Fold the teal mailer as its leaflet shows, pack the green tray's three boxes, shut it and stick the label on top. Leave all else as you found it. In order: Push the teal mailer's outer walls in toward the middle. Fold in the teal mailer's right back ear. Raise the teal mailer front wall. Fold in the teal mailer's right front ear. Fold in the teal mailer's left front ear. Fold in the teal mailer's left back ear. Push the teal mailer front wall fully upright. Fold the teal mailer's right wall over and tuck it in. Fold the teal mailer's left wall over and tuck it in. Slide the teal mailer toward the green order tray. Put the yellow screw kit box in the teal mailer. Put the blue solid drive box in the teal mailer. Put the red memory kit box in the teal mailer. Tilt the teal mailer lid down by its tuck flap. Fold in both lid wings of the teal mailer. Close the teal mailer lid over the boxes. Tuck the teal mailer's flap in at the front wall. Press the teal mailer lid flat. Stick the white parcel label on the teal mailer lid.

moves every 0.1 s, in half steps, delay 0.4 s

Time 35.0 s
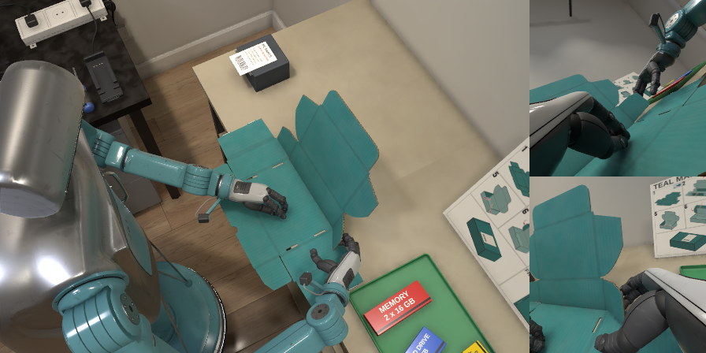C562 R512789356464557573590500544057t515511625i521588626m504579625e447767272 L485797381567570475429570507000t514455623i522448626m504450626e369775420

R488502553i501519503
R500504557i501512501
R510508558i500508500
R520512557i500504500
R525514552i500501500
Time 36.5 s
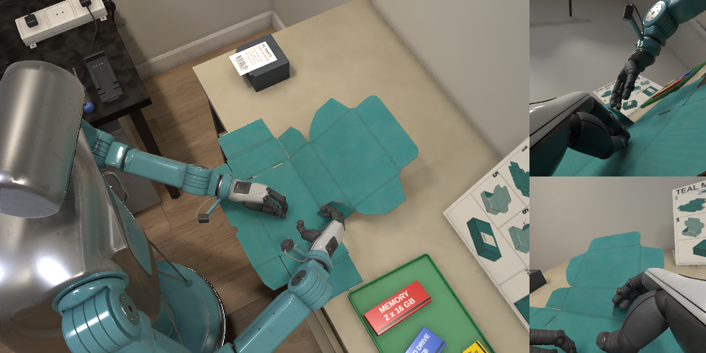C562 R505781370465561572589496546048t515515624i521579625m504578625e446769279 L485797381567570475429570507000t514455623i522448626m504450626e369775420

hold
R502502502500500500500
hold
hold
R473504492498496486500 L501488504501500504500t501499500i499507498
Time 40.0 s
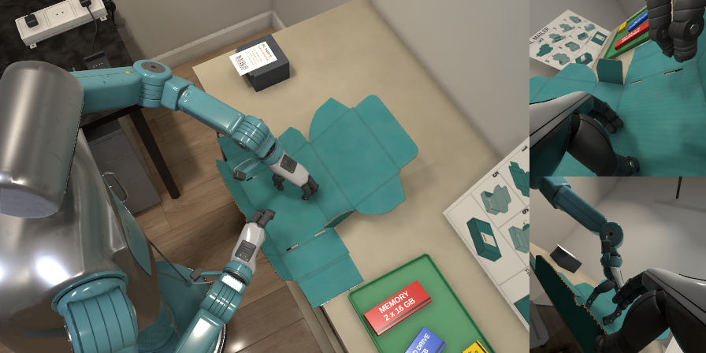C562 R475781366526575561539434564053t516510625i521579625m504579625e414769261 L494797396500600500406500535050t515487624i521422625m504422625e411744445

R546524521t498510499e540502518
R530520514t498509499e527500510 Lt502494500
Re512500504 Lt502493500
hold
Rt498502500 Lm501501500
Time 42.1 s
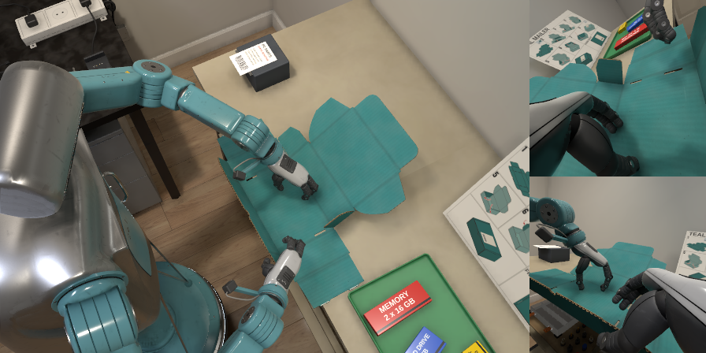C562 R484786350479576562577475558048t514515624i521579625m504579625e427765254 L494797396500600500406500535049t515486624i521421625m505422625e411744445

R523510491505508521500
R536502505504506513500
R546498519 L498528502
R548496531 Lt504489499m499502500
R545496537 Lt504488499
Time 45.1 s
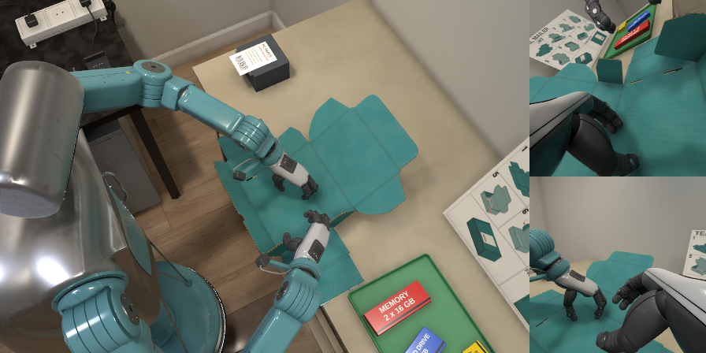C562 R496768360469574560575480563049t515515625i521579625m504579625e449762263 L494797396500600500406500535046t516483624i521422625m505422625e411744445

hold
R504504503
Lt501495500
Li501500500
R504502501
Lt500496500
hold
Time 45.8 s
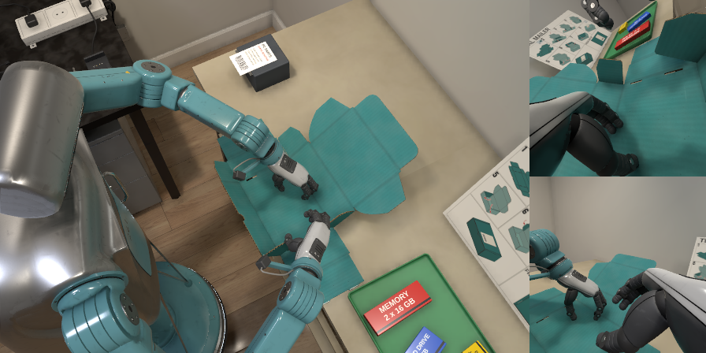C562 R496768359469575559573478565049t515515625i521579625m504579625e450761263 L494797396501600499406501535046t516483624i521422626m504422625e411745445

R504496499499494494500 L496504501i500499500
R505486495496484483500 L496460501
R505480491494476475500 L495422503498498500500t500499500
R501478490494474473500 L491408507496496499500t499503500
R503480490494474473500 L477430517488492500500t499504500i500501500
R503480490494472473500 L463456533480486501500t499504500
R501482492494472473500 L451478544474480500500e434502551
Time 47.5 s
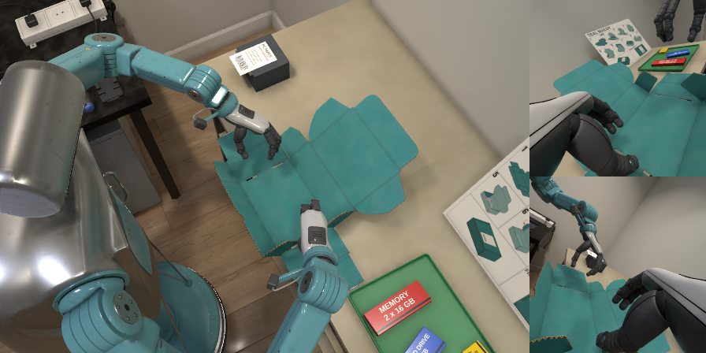C562 R499757354492593536509465593049t515515625i521579625m504579625e465750262 L471776413506591460400508502047t515484624i521422625m504422625e379741466

R493536592466484495500 L441534532470478500500
R493554580470486496500 L442542522470476500500
R494580558480492497500 L446552508472474498500
R493600535490496499500 L453556491477476495500
R493610519 L464552481482480495500
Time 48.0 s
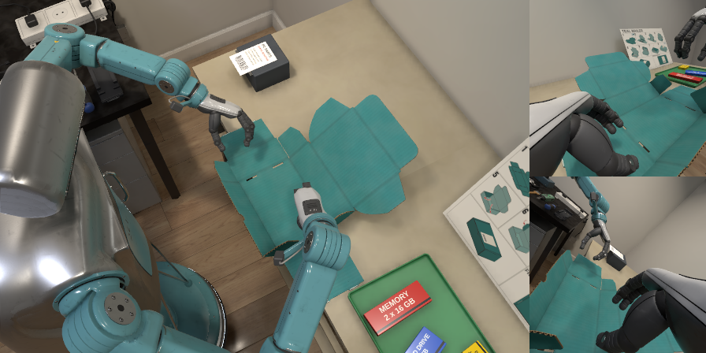C562 R499759365498599516487483598049t515515625i521579625m504579625e476746277 L456780422517577438402504479047t515484624i521422625m504422625e356735470

R494604511 L484538473488486496500
R497592508 L505522468492492497500
R497574506 L521508467
R498558502 L531500468
R500536500 L537490481
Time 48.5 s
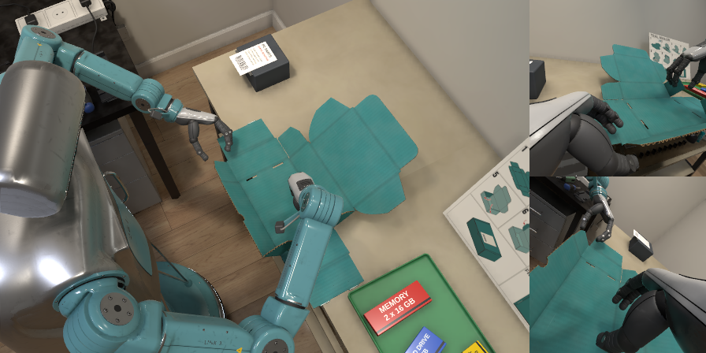C562 R497781379499600500480500598049t515515625i521579625m504579625e476749293 L444792423533560427409500458047t515484624i521422625m504422625e341736466

R501524496 L540482500
Rt499502500 L545478512
L549478513
Rt499503500 L549478507
Ri499499500 L549480499
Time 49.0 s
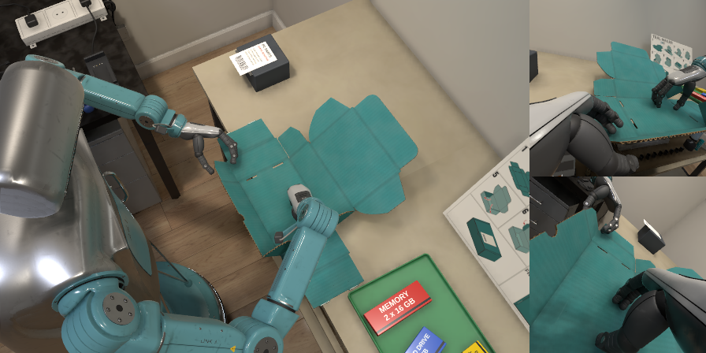C562 R496797380500600500480500598050t516514625i521578625m504579625e471754295 L449793415537557427411500455047t515484624i521422625m504422625e342749457

Rt500506500i499497500m500499500 L546484488
Rt500510499i499494500m500497500 L544488474t502499500
L538494463t503498500
L531498456
Ri500495500 L522504449
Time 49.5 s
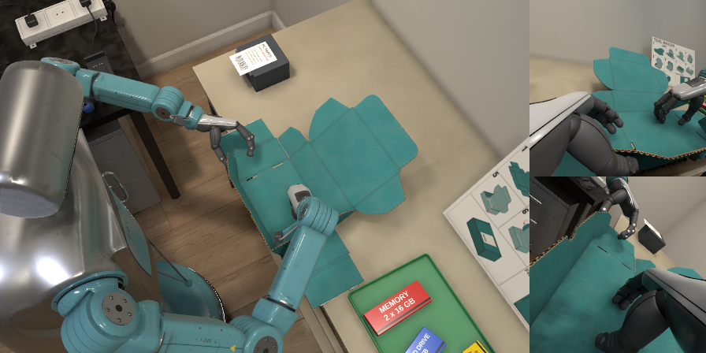C562 R496797380500600500480500598050t516513624i521578625m504579625e472754295 L460788417537557427411500455048t513486624i521422625m504422625e351752458

Rt500507500i500497500m500501500 L512510445t503499501
Rt500505500 L498516443
Ri500498500 L486518443
Rt499503500m500501500 L486516456
Ri499499500 L493510479t500502500
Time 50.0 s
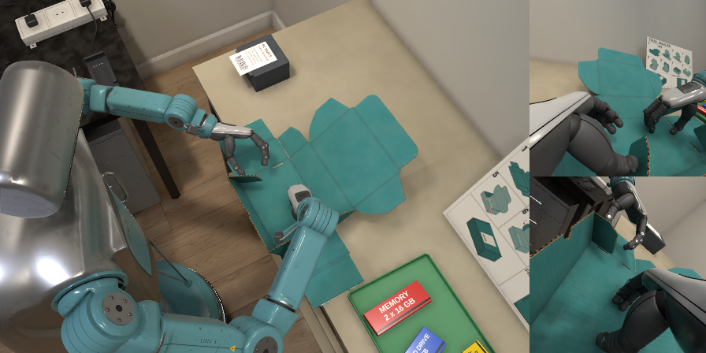C562 R496797380500600501480499598047t516514624i521578625m504576625e471754295 L469786407537557427410500455047t515484624i521422625m504422625e359761449

L507492509
Rt499502500 L523470538t499503500
Ri500499500 L530452559
Rm500501500 L525442566t499501500e523458562
L517434567
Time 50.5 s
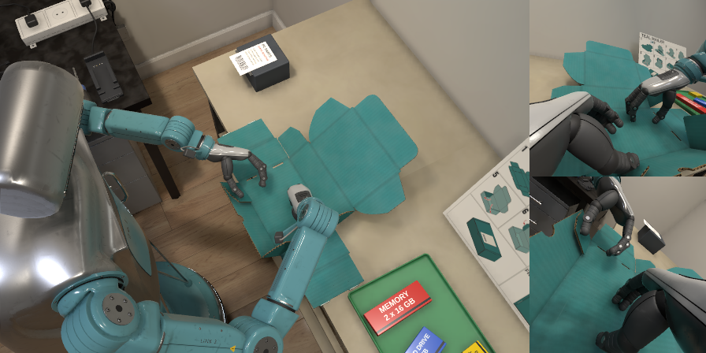C562 R497797380500600501480499598048t516515624i522578626m504577625e471754295 L467789395537557427411500455045t517482625i521422625m504422625e358767439

L508428568
L504442555
Rt499503500 L502472527
Rm500499500 L503494507
Rt500504500
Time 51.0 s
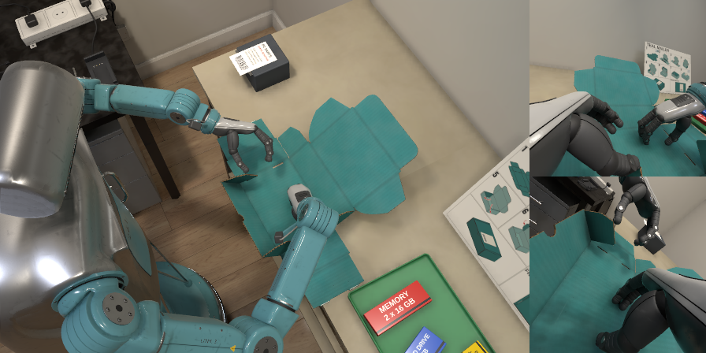C562 R496797380500600501480499598048t516514624i521578625m504578625e471754295 L472777409537557427411500455048t516485625i521422625m504422625e362759452

hold
hold
hold
Rt499503500 L504504501
hold
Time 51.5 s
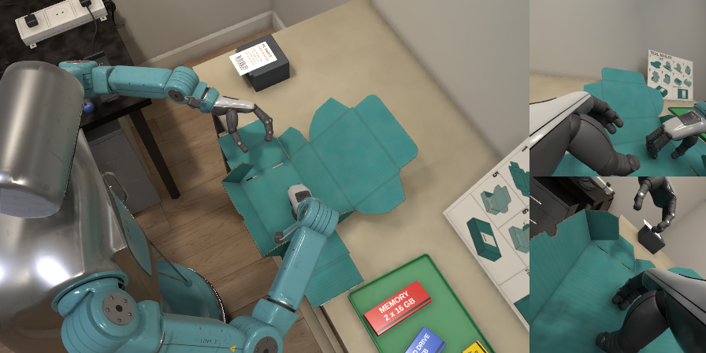C562 R497797380500600501480499598048t516515624i522578625m504578625e471754295 L472769416537557427411500455048t516485625i521422625m504422625e363754458

Rm500501500
Rt499502500
hold
Rt499503500 L503504508
L506514545504500503500
Rt499504500m500499500 L510524586509498505500
Ri500498500 L516532603511498506500
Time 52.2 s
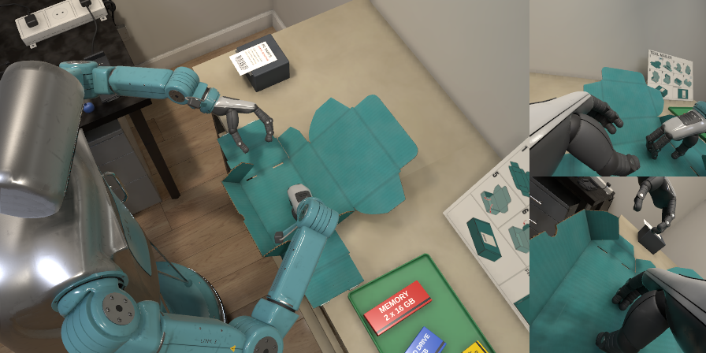C562 R497797380500600501480499598048t516515624i522578625m504578625e471754295 L472769416537557427411500455048t516485625i521422625m504422625e363754458

L520540600511500506500
L535556582511500506500
L547572563511498506500
Rt499503500i499499500 L554582546509498505500
Rm500501500 L553578536509500505500
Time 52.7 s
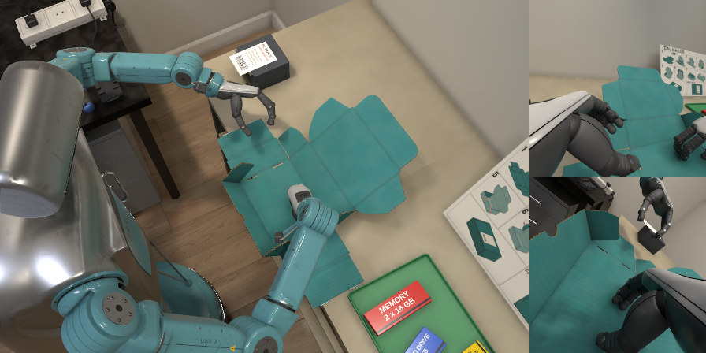C562 R497797380500600501480499598048t516515624i522578625m504577625e471754295 L474775433535563431411500455048t516485625i521422625m504422625e363748462

L538554520506500503500
L522528501
L519512482494498497500
L521508469487498492500
L517510454481500491500
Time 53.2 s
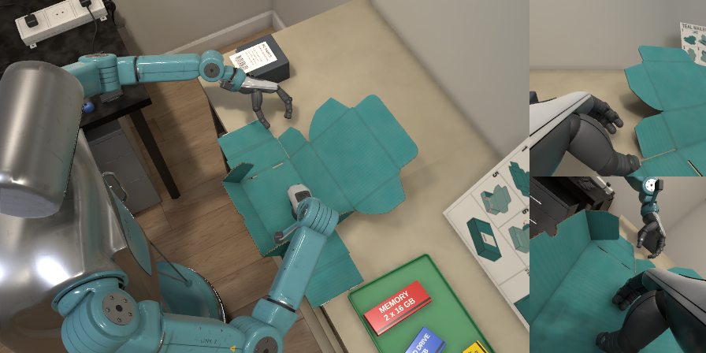C562 R496797380500600501480499598048t516515624i521578625m504577625e471754295 L486793448532570436411500455048t516485625i521422625m504422625e376751459

Rt500504500i500498500 L509510449481500491500
L492504458487500494500
L478494471
L469484477
L467474473
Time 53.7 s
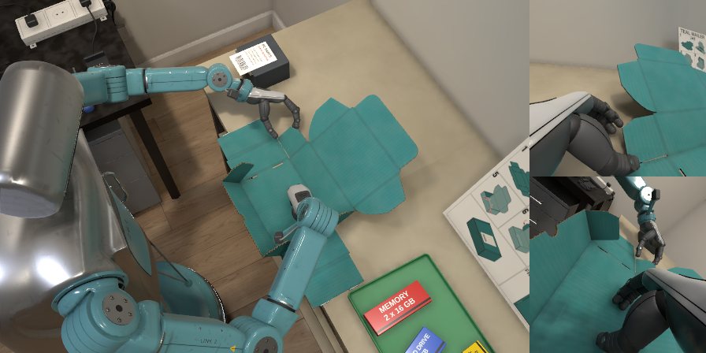C562 R496797380500600501480499598048t516515624i521578625m504578625e471754295 L490795440536561429411500455048t516485625i521422625m504422625e381755454

Rm500499500 L472470468
L481472461t499500500
L492480454
L501486450
L512494445
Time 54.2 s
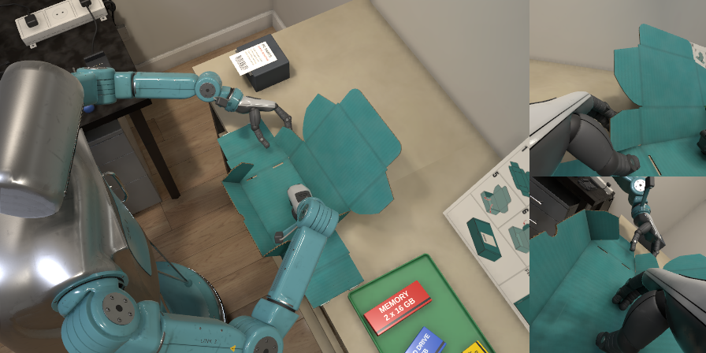C562 R497797380500600501480499598048t516515624i521578625m504578625e471754295 L483791432537558427411500454048t516485625i521421625m504422625e373756454

Rt499503500 L522500447
Ri500499500 L531506450
L540514459
Rm500501500 L549522469
L552524477
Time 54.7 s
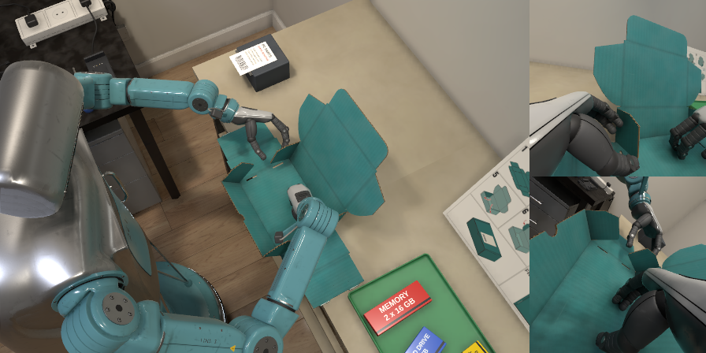C562 R497797380500600501480499598048t516515624i521578625m504577625e471754295 L483787419537558427411500454048t515485625i521421625m504422625e370758452

L536516487
L510506497m501498501
Rt499504500i499498500 L477486505
L454468508
Rm500499500 L448454513496500499500
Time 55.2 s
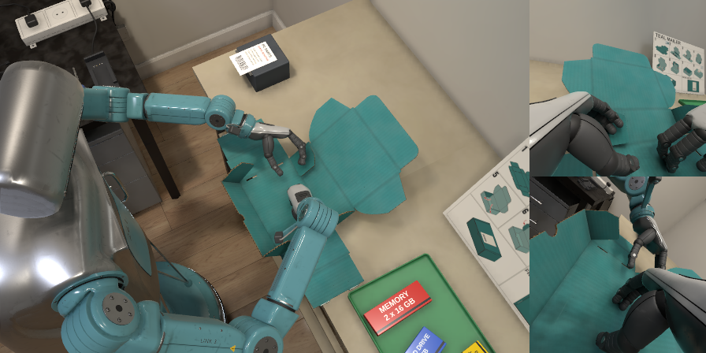C562 R497797380500600501480500598048t516515624i522578625m504577625e471754295 L494791410537557427411500455047t515485625i521422625m504423625e381763444

L453448518490500499500e452482536
Rt500504500 L470438526480500497500
L486436530474500498500m499501500
R501522496 L495456521482500499500
L501484510
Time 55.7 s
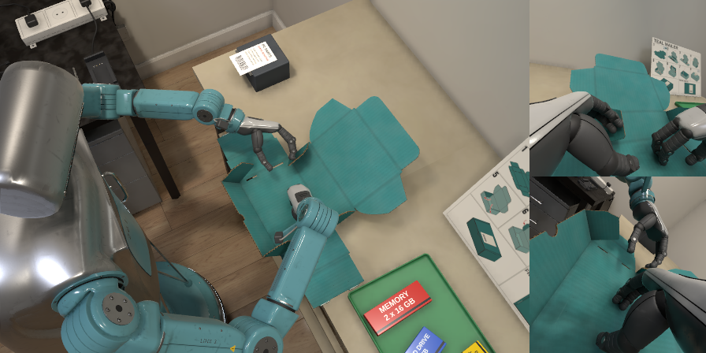C562 R496797380500600501480499598048t516515624i521578625m504577625e471754295 L485783412538556426411499454048t515485625i521422625m505421626e375762447

Rt500503500m500501500
hold
Ri500499500 L502502500
hold
Rt500504500i500498500 L506502501496500499500t500502500i500497500m500497500
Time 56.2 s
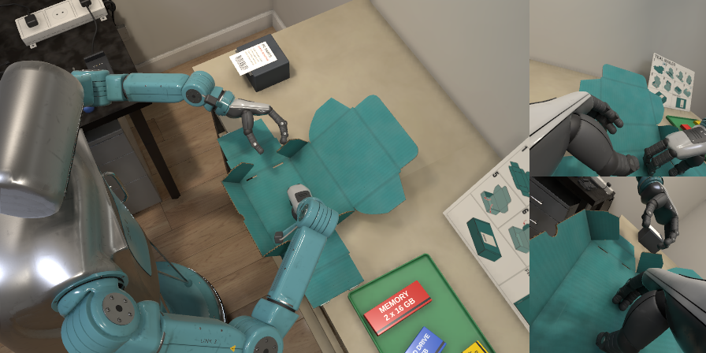C562 R496797380500600500480500598048t516515624i521578625m504577625e471754295 L481772417539546420411495454048t515485625i521422625m504422626e370757454

Rt500505500 L521504507483498504500t500504500i500495500m500495500
Rm500499500 L535504513471496508500
L542506516464494509500
L542506516464494509500
L542506514464494511500
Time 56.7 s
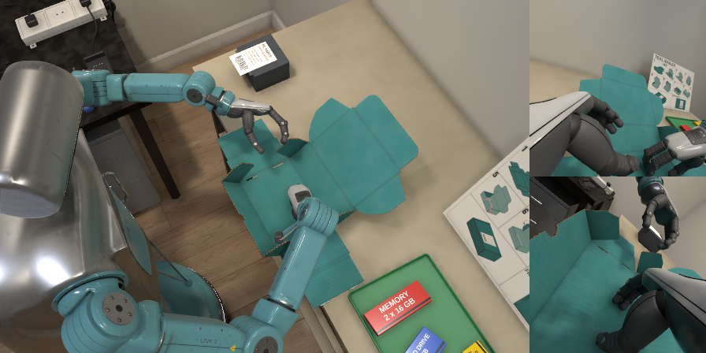C562 R496797380500600500480500598048t516514624i521578625m504578625e471754295 L482772417539543419411493454049t515486625i521421625m504421626e370757454

L540506514466492509500
Rt500504500 L533510511473494508500
Rm500501500 L525516510481496507500
L515528506487498504500
L508536503494498501500
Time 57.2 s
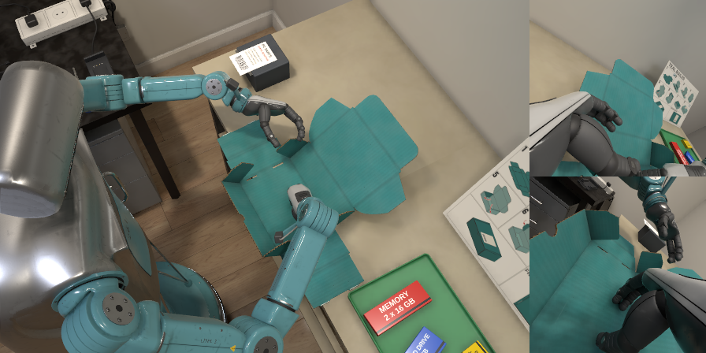C562 R497797380500600500480500598048t516514624i522578625m504577625e471754295 L493772420540519410415471456056t515489625i521418625m504417626e379759450

L500530498
L494518497503498496500
L483508492506500489500
L474502486508500483500
L468500483511500479500
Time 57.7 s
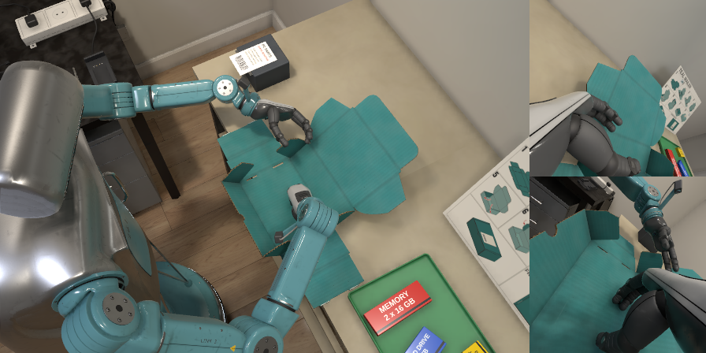C562 R497797380500600500480500598048t516514624i522578625m504578625e471754295 L497777422542508410417462458056t515489625i521418625m504417626e385761445

L464498481511500479500
L463496478506500485500m500501499
L463498477503500492500
L463502475
R499512496 L465506475
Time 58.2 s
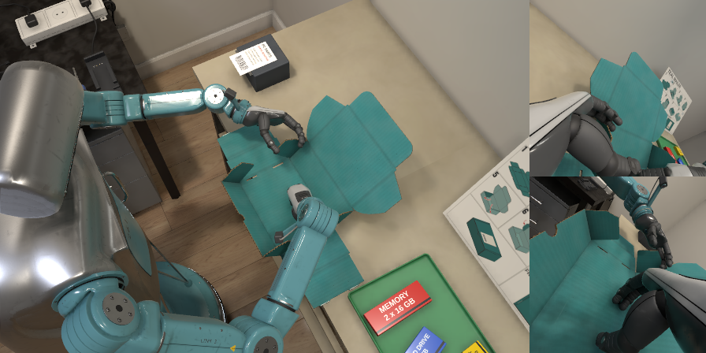C562 R497797380500600500480500598048t516514624i522578625m504578625e471754295 L491778418544509410413477456056t515489625i521418625m504416626e378765442

R501472496 L463508475
R499428496 L467508477
R494400501t499498500i500501500 L478506485
R482414501 L491504495
R459442502
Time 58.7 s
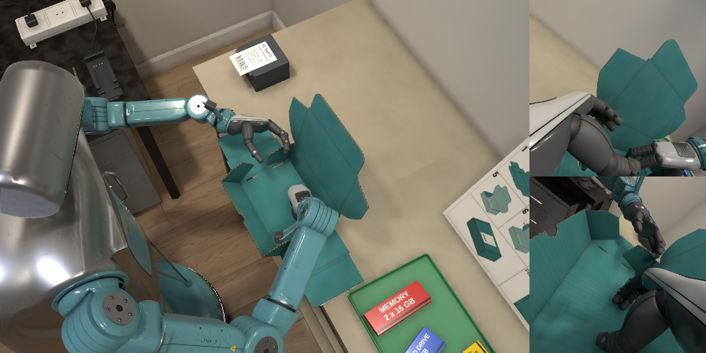C562 R496797380500600500480500598047t516516624i521578625m504578625e472754295 L481777412545509411412484455057t515489625i521418625m505417625e367768439

R435468503
R408488505 Lm499501501
R394498505 Lm498501501
R388500506
R388500506 Lm498500500
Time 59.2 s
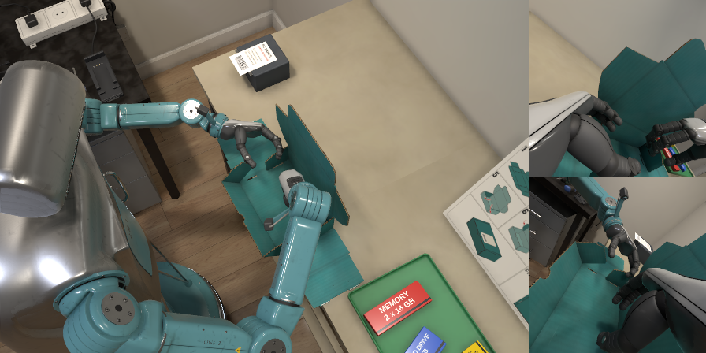C562 R490777380500600500480500598047t515515624i521578625m504578625e475750293 L477778410544509411412483455056t515489625i521418625m505417625e362768439

R392504505
R402510504
R429526504
R455544504
R480570501
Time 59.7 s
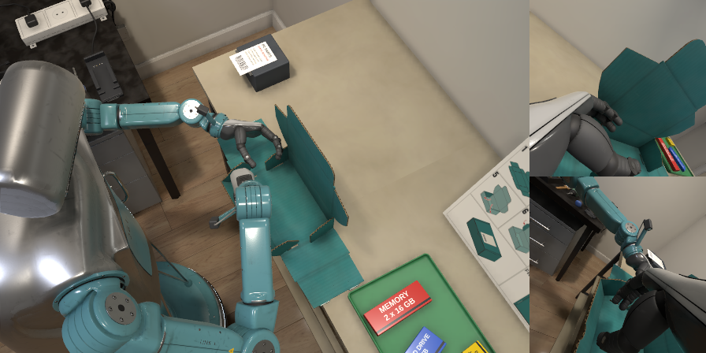C562 R462776381500600500480500598047t515515624i521578625m504578625e469756292 L477778410544509411412483455056t515489625i521418625m504418626e362768439

R496580499500498500500
R504556501
R506522503 Lm499499499
R513500506
R523490511
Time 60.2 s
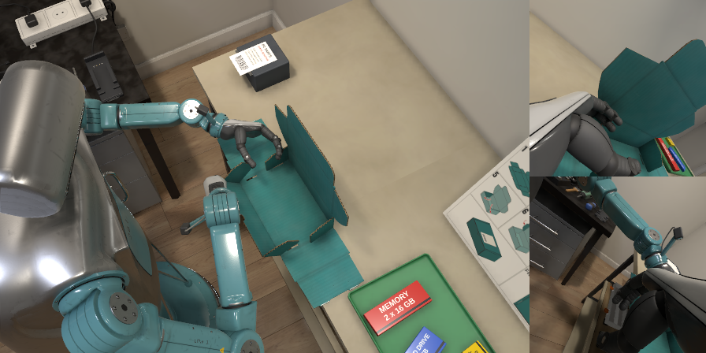C562 R448788382500600500480500598047t515515624i521578625m504578625e462762292 L477778410544509411412483455056t515489625i521418625m504417626e362768439

R532482517 Lm500499500
R540478520m500501501 L500506500500500498500
R542480520 L500514500506500487500
R538486520 L500520500512500475500
R523494511 L500522498514500474500
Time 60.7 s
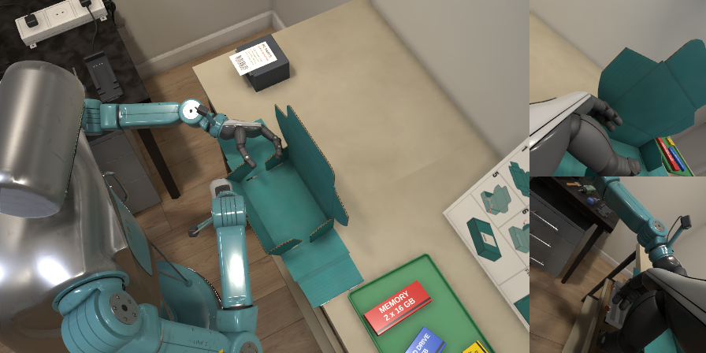C562 R452791384500600500479500598047t515515624i521578625m504578625e461763291 L477778410544509411412483455056t515489625i521418625m504417625e362768439

R509498505 L503520496511500477500m498499501
Rm499500500 L505518491508500485500
R502500500 L508516485505500491500m497499501
L506512489503500494500
Lm497501500
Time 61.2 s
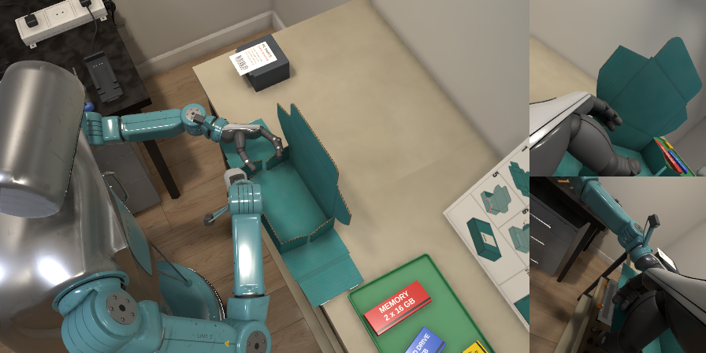C562 R460787388500600500479500598048t515515624i521578625m505578626e465760296 L477781410545509411411503455056t515489625i521418625m505417625e363772430

Lt497501499m497502500
hold
Lt496501499m497503499
Lt496502499
R500500500 Lt495502499
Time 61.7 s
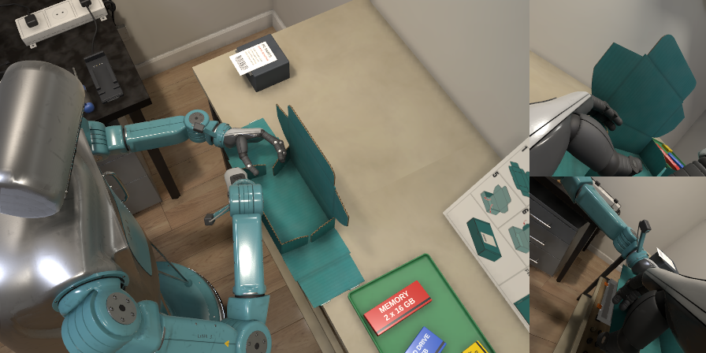C562 R460787388500600500479500598048t515515624i521578625m504578626e465759296 L478782408546509412412512455057t518488625i521418625m504415626e366774424

R498500500 Lt495502500m498502500
Lm498502500
Lt494502500
Lt494502500
R502500500
R501486490506504501500
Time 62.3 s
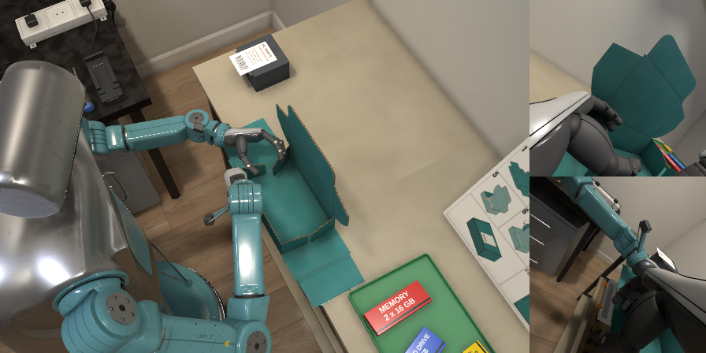C562 R460787388500600500479500598048t515515624i521578625m504578626e465759296 L478782408546509412412512455056t517488624i521418625m504417625e366774424

R501464476514510502500 L498512498t494502499
R517448464522514503500e490504442
R542444458524518503500
R561444454526520504500 Lt493502500
R571444454526522502500
R578450453526522500500
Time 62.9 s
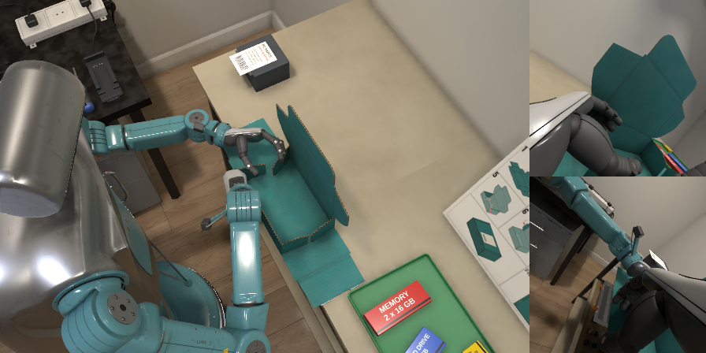C562 R460782385499600507484493598048t515515624i521578625m504578626e465760292 L478781408546509412412512455057t516489624i521418625m504417625e366774424

R582460451524520499500
R586472450524518499500
R588482448523518497500 Lt494501499
R590486448521518497500 Lm499502500
R590488448519518497500
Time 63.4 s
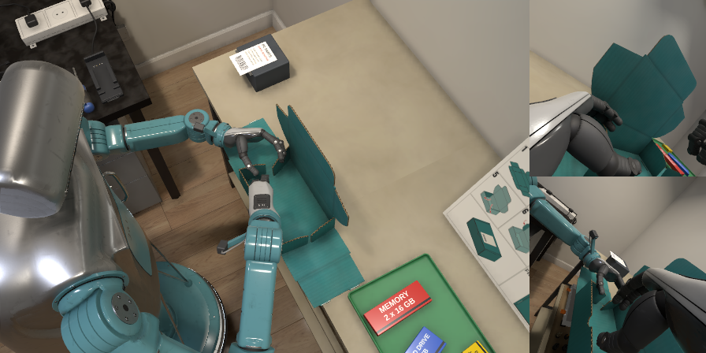C562 R477767373502595531503469595048t515515624i521578625m504578626e464757273 L478781408546509412412511455057t515490625i521418625m504417625e366774424

R588490452519518497500
R583492457519518497500e486498484 Lt493502499
R574494474514512498500e497504504
R563498495506506499500
R555502512
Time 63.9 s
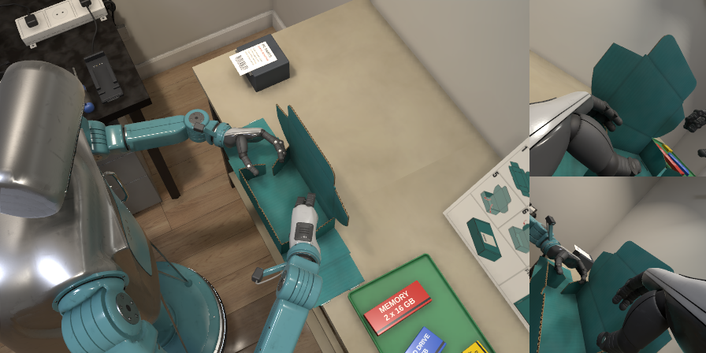C562 R501762360510587548516451586048t515515624i521578625m504578626e460751258 L478781408546509412412511455056t515489625i521418625m504417625e366774424

R550504519500502500500
R536504515m500500499
R519502507 Lt493502499m498503500
R492500489 Lt493502499
R462498470m500501500 Lm498504500
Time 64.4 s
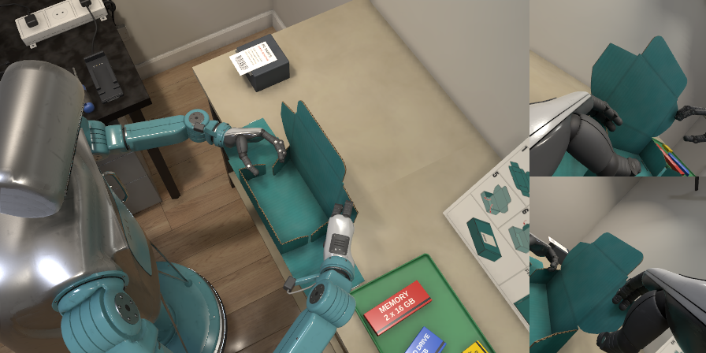C562 R519761358514583554522444580048t515515624i521578625m504578626e462751259 L478781408546509412412511455057t515489624i521418625m504416625e366774424

R446508452498494500500 Lm498504500
R441526445498484500500
R443544443496476501500 Lm498502500
R446556442496470501500
R448562440496466501500 Lm498501500
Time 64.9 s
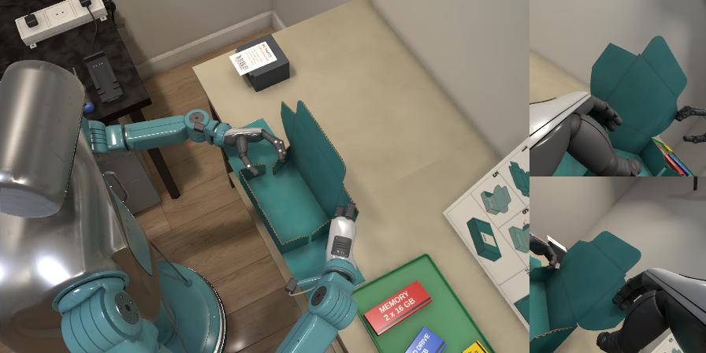C562 R517761355515583554522444580048t515515624i521578625m504578625e462751259 L478781408546509412412511455056t515489624i521418625m504417625e366774424

R450564440494466501500
R450564442494466501500 Lm498500500
R448564442494466501500
R460548456496474501500 Lt493503500m498499500
R481524479498486502500
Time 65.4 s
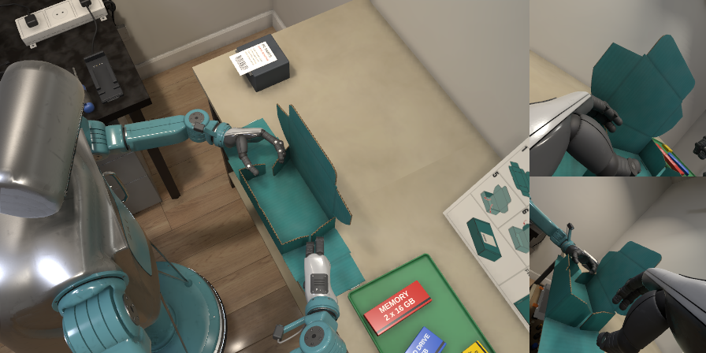C562 R502774339502585553502447585048t515515624i521578625m504578625e451750248 L478781408546509412412511455055t515489624i521418625m504419625e366774424

hold
hold
R504506499502500500500 Lt493503499i500499500m498499500
R509532491512500502500 Lt493504499i500498500m498497500
R516562488521498505500 L500514500
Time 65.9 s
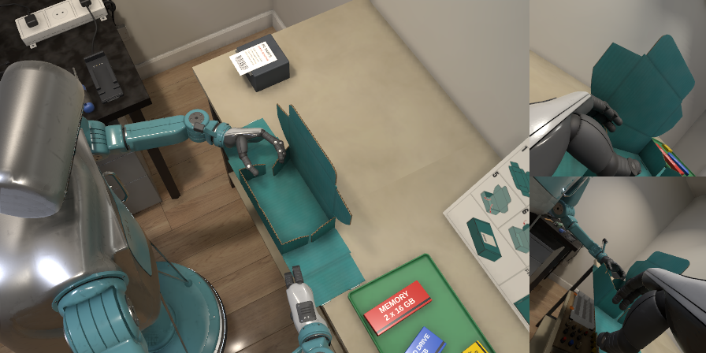C562 R492785328491586550484449585048t515515624i521578625m504578625e446750245 L478781408546509412411511455057t515490625i521418625m504418625e366774424

R519574493521498505500 Lm499497500
R522566501514500502500 L500514502t493505499
R520544505506500501500
R519524509
R528510514
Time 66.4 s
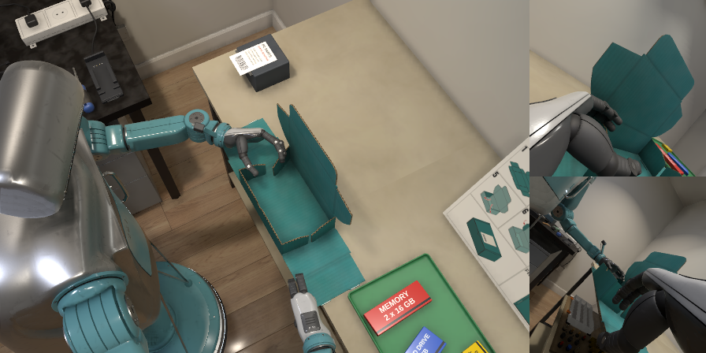C562 R494793327488580559485440579048t515515624i521578625m504578625e445755249 L478781408546509412411511455059t515490625i521416625m504416625e366774424

R536504519 Lm498499500
R528502514 Lt494503498
hold
R502500500
Lt493504499
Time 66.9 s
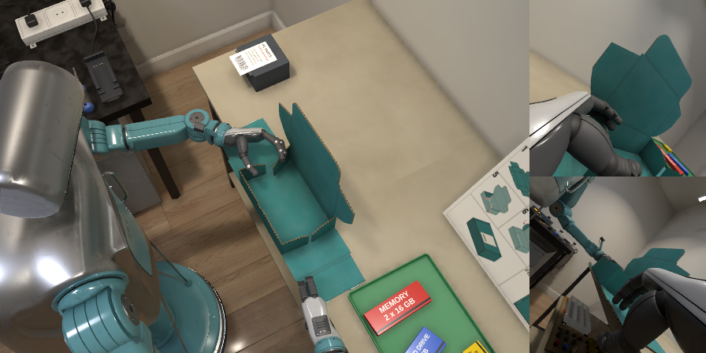C562 R501801329488577562485436576048t515515624i521578625m504578625e449760259 L479781408546509412411511455061t515491625i521416625m505415625e366774424

Lm497499500
R500490500
R500470502 Lt492504499
R501450504 Lm497500500
R501434508e500482470
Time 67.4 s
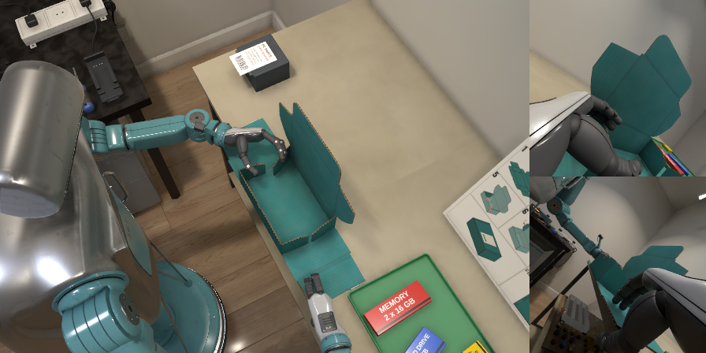C562 R503801330488577562485437576048t515515624i521578625m504578625e452760262 L479781408546509412411511455060t516491624i521416625m505415625e366774424

R500424512 Lt492504500
R495424520 L498514500
R492430529498498500500t500501501
R484436540496498499500 Lt492502499m498500500
R480442552494496499500t501503501 Lt498499500i500502500m499501500
